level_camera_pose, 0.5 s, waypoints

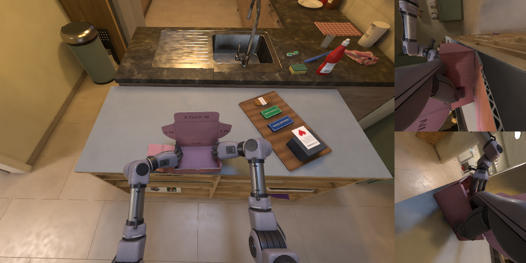R 109 729 327, -22 87 43, -97 -14 -21, 4, tips 17 41 122, 22 61 124, 5 60 125, -12 59 122, -31 60 109. L -107 719 329, 19 54 82, -98 2 21, 0, tips 13 -44 124, 21 -56 126, 5 -55 125, -11 -54 122, -29 -50 109. Base. Head 0 58. Camera 1597, 0 85 53, 100 0 0
R527682332478587543403486479004t500500500i500500500m500500500r500500500l500500500 L473680332519554582402502521000t500500500i500500500m500500500r500500500l500500500 B500500500 E500500

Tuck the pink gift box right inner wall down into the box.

R527683331482572567402495479000t501507498i500496499m500496498r500497499 L473682332520552583403501522000t506467481i498522490m500510495r500505498
